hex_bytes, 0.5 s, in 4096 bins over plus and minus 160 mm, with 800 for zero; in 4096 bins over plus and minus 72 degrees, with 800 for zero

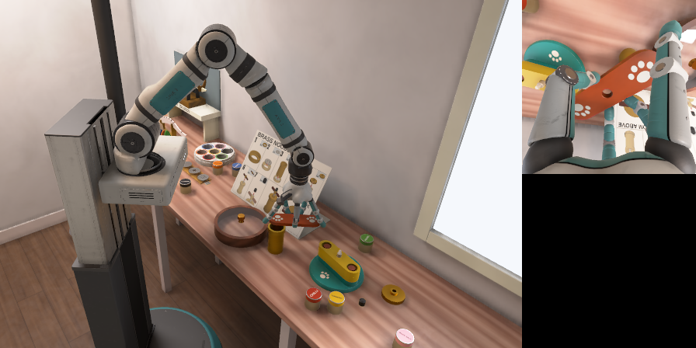R 146 835 1089, -1 100 0, 5 0 100, 54, tips 0 -35 146, 99 -32 140, 20 28 146, -20 28 146, -95 -31 143. Base. Camera 1004, 2 52 85, 100 -4 0

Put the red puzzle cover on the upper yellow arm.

47166B8028017FFA4AC1D800800800800800800800800800800800800800800800800800800
